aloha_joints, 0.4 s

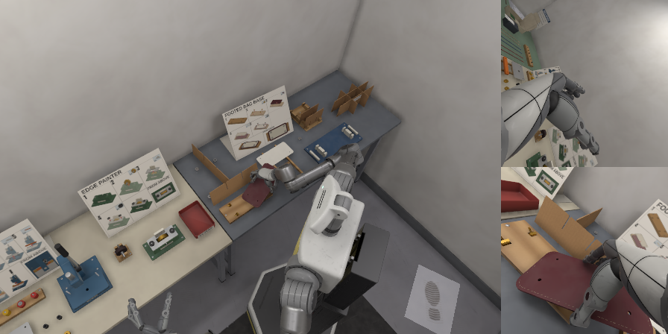R joints -9 61 -36 135 3 -66 77, 419 -341 69, 3 8 -100, 98 -22 1, 104, tips 8 -15 129, 25 105 137, 7 115 134, -12 115 131. L joints -21 56 29 134 64 -18 103, 507 450 489, 56 -81 17, -82 -57 2, 104, tips 9 10 133, 25 -112 135, 7 -113 135, -11 -113 131. Torso joints 807. Base. Camera 141 593 1735, 19 -51 -84, -91 -41 4
[-0.358, 0.981, 0.506, 2.339, 1.121, -0.306, 1.793, 1.00, 0.009, 0.010, 0.133, 0.025, -0.112, 0.135, 0.007, -0.113, 0.135, -0.011, -0.113, 0.131, -0.165, 1.073, -0.622, 2.358, 0.049, -1.152, 1.337, 1.00, 0.008, -0.015, 0.129, 0.025, 0.105, 0.137, 0.007, 0.115, 0.134, -0.012, 0.115, 0.131, 0.807, 0.000, 0.000, 0.000]

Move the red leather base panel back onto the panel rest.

[-0.354, 0.980, 0.506, 2.339, 1.118, -0.311, 1.797, 1.00, 0.009, 0.010, 0.133, 0.025, -0.112, 0.135, 0.007, -0.113, 0.135, -0.011, -0.113, 0.131, -0.543, 1.198, -0.347, 2.319, -0.014, -0.851, 1.458, 0.89, 0.003, -0.006, 0.131, 0.024, 0.105, 0.137, 0.007, 0.106, 0.135, -0.010, 0.105, 0.133, 0.806, 0.000, 0.000, 0.000]
